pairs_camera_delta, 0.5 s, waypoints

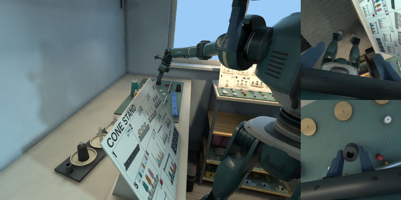R 65 -157 1272, -33 78 53, 37 -41 84, 32. L 186 -79 273, -3 91 42, -58 -36 73, 110. Base. Camera 1295, 3 -91 -42

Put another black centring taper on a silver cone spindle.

R: position x=-16 y=-74 z=-81 rotation rx=+0.0 ry=-5.6 rz=-2.4 grip=-6 | L: position x=+0 y=+0 z=+0 | base forward=+0 left=+0 turn_left=+0.0
